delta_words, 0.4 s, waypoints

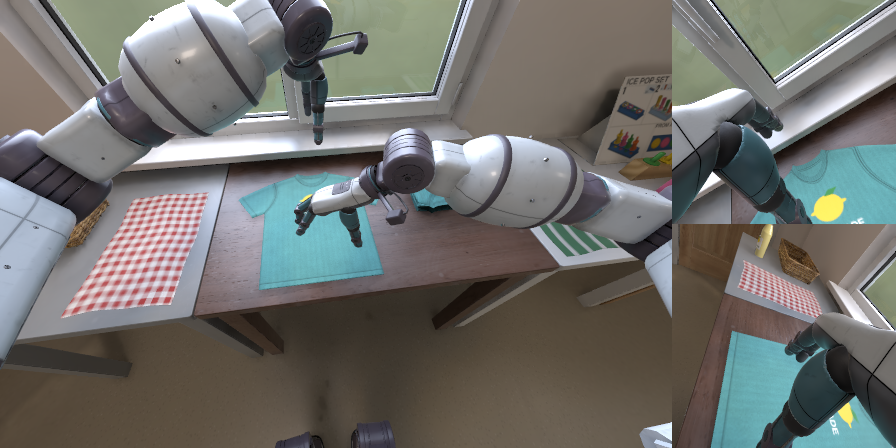R -16 443 315, -9 100 -4, -97 -8 24, 119, tips 21 -14 152, 30 130 154, 6 130 155. L -52 290 559, 0 100 0, 14 0 -99, 119, tips 22 14 152, 30 -130 154, 6 -130 154. Base. Head -8 52. Camera 562, 0 79 62, 100 0 0

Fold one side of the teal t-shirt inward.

R left 80 up 27 near 51 tipaway 3 ccw 22 tipright 5t500500500i500500500 L right 0 B500500500 E500500
